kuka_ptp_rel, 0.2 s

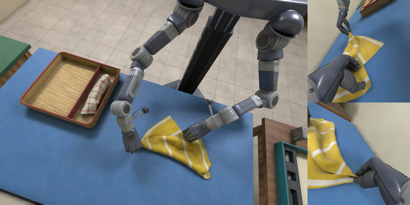R joints 30 62 -55 39 80 -56 -52, 694 -227 45, 10 10 -99, 73 67 14, 0, tips 16 37 125, 21 51 126, 5 46 125, -13 47 122, -27 49 109. L joints 33 45 -76 86 49 -58 -7, 518 21 16, 3 -4 -100, -65 76 -5, 42, tips 15 -18 124, 21 -75 125, 4 -74 125, -13 -75 122, -28 -77 109. Torso joints 541. Base. Camera 815 -169 817, -45 -7 -89, -32 94 9

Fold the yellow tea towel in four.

R: PTP_REL {A1 -0.10, A2 0.05, A3 0.04, A4 -0.22, A5 0.07, A6 0.01, A7 -0.12}
L: PTP_REL {A1 -0.62, A2 0.03, A3 0.13, A4 -0.63, A5 -0.08, A6 0.34, A7 0.07}
L: GRIP(34.3)
L: SET_index({index_x 0.0, index_y 1.9, index_z 0.0})
L: SET_middle({middle_x 0.0, middle_y 2.5, middle_z 0.0})
L: SET_ring({ring_x 0.0, ring_y 2.4, ring_z 0.0})
L: SET_little({little_x 0.0, little_y 2.6, little_z 0.0})
